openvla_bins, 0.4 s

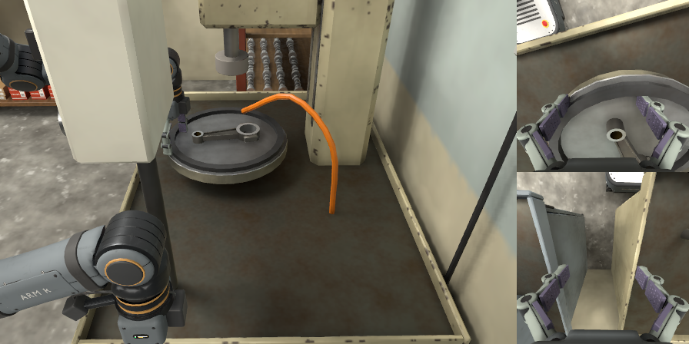R -139 267 607, 0 80 60, -1 -60 80, 106. L -225 -81 1177, 0 80 60, 20 -59 78, 106. Camera 723, 0 -80 -60

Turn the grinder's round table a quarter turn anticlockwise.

128 128 128 128 128 128 255 134 141 111 128 96 104 255
